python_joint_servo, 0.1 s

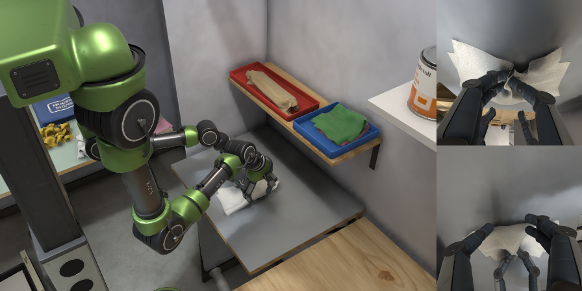R joints -22 -1 98 -16 -60 -155, 498 -81 960, 0 0 -100, -100 0 0, 53, tips 0 -35 146, 12 34 147, -12 35 147. L joints -17 -3 91 11 -42 -158, 494 19 927, 0 -44 -90, 100 1 0, 0, tips 0 6 145, 12 -8 146, -12 -10 146. Torso joints 816. Base. Camera -50 -884 1997, 35 68 -64, 86 -50 -7
right.servo_j([-0.380, -0.025, 1.710, -0.274, -1.040, -2.702])
right.gripper.move(0.053)
right.move_thumb(0.000, -0.035, 0.146)
right.move_index(0.012, 0.034, 0.147)
right.move_middle(-0.012, 0.035, 0.147)
left.servo_j([-0.294, -0.058, 1.583, 0.198, -0.732, -2.761])
left.gripper.move(0.000)
left.move_thumb(0.000, 0.006, 0.145)
left.move_index(0.012, -0.008, 0.146)
left.move_middle(-0.012, -0.010, 0.146)
torso.move(0.816)
base.move(0.000, 0.000, 0.000)

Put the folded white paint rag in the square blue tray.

right.servo_j([-0.406, -0.002, 1.680, -0.253, -1.025, -2.736])
right.move_thumb(0.000, -0.035, 0.145)
left.move_thumb(0.000, -0.009, 0.137)
left.move_index(0.012, 0.004, 0.141)
left.move_middle(-0.012, 0.003, 0.141)
